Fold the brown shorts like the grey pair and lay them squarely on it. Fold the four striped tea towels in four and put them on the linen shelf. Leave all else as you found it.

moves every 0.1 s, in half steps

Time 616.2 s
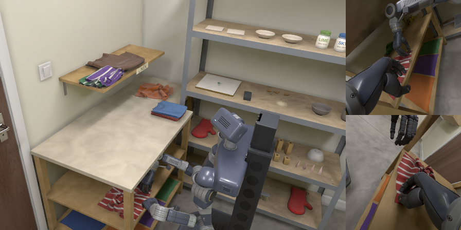C530 R486838586499600498451498413008t515536623i521559625m504561625r487555622l472557610e565818608 L494826536485596523530527409037t515479625i521428625m504428625r487427622l472425609e567826514

R502500501497500503500t501509498i500495499m500497499
R501500502494500502500i500496499
Rm500498500l501499500
Rt500505499i500495499r500498500l501498500
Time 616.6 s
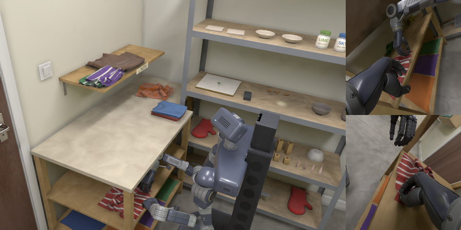C530 R486838586498600495451495413000t516542622i521556625m504558624r487555622l472557610e566819608 L494826536485596523530527409037t515479625i521428625m504428625r487427622l472425609e567826514

Rm500498500
Rl500498500
Rt500504499i500496499m500498500r500498500l500498500
hold
Rt501505498m500498499
Ri499495498r500499500l500499500
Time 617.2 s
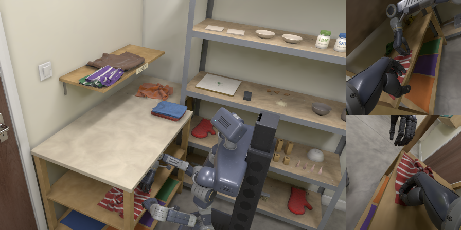C530 R486838586498600495451495413000t515544622i521554625m504554624r487551622l473553610e566819608 L494826536485596523530527409037t515479625i521428625m504428625r487427622l472425609e567826514

hold
Rm500499500
R500500500
hold
R500500500501500502500
hold
R502500499
hold
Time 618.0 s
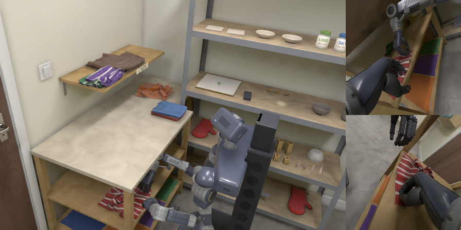C530 R485838586497600496451495413000t515544622i521554624m504553624r487551622l473553610e566819608 L494826536485596523530527409037t515479625i521428625m504428625r487427622l472425609e567826514

hold
R502494499t501504499i500496499
R502490499t501497500i500502500m500505501r500506500l499506500
R500488500500498500500t500485502i500512501m500514501r500514501l498514501
R500488500500496500500t500478502i500515501m500517501r500519501l500516500
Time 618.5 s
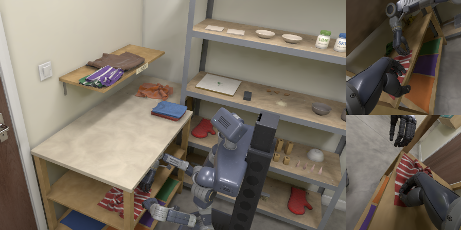C530 R485837586497600496452495413001t515541622i521556625m504558625r487556622l472558610e565819608 L494826536485596523530527409037t515479625i521428625m504428625r487427622l472425609e567826514

R500492500502494499500t500480502i500516501m500514501r500513499l500513500
R502494499502492499500r500508499l501508499
R501494498502492499500t500495500m500503500r500505499l501507499
R501496498502494499500r500504500
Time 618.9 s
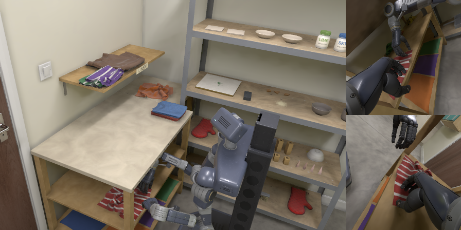C530 R485835586498600497456496410035t515521624i521572626m504572626r487571622l472572609e563817609 L494826536485596523530527409037t515479625i521428625m504428625r487427622l472425609e567826514

R501496498502494499500m500501500
R501496498502492499500
R501498498502492499500
R501498498500494500500
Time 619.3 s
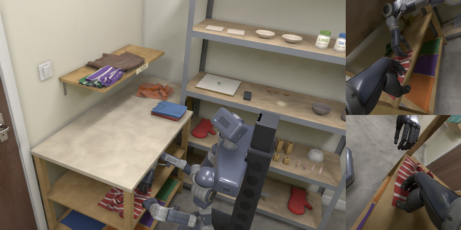C530 R486835585499600498461498408037t515521624i521572626m504573625r487573622l473575609e561817609 L494826536485596523530527409037t515479625i521428625m504428625r487427622l472425609e567826514

R501498496500496500500
R501498498502496499500
hold
R502500499
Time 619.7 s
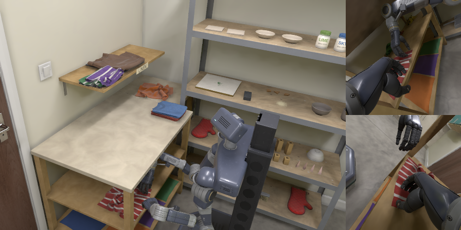C530 R486835585499600499464499407037t515521624i521572626m504573625r487573622l473575609e561816609 L494826536485596523530527409037t515479625i521428625m504428625r487427622l472425609e567826514

hold
hold
R500502500
R500508500
R502510499
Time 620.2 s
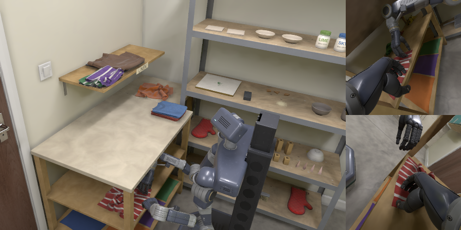C530 R485836585499600499464499407037t515521624i521572626m504573625r487573622l473575609e561816609 L494826536485596523530527409037t515479625i521428625m504428625r487427622l472425609e567826514

R502510499
R500510500
R500510500
hold
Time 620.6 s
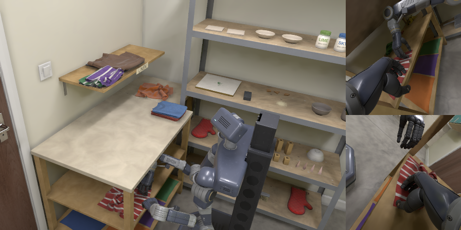C530 R485838585499600499464499407037t516521624i521572626m504573625r487573622l473575609e562817609 L494826536485596523530527409037t515479625i521428625m504428625r487427622l472425609e567826514

hold
Rt500505500i500494500m500495500r500495500l500495500
R502504499498500501500
Ri500493500m500495500r500495500l500495500
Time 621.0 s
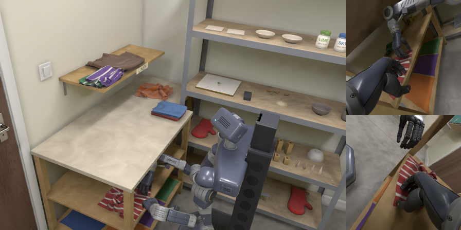C530 R485838585499600499464498407032t515521624i521567626m504569625r487569622l473571609e562817609 L494826536485596523530527409037t515479625i521428625m504428625r487427622l472425609e567826514

R501504498t499500500i500495500m500495500r500495500l500495500
Rt500504499i500497499m500499499r500493500l500492500
R501504496t500511498i500495498m500498499r500493500
R501504498498500501500t501517497i500493498m500497499l500495500
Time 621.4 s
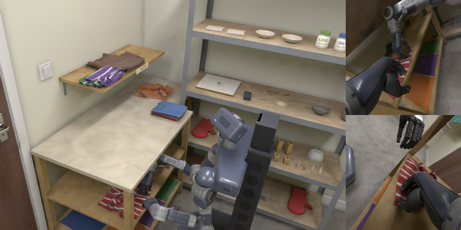C530 R485838584499600499464498407024t515525624i521562624m504566625r487562622l472563609e562817609 L494826536485596523530527409037t515479625i521428625m504428625r487427622l472425609e567826514

R501504498t501516497
Rt501511497i500495499r500499500l500499500
Rt499495502i500504502m500502501r500503500l500503500
Rt499497502i500502501m500500501r500498500l500498500
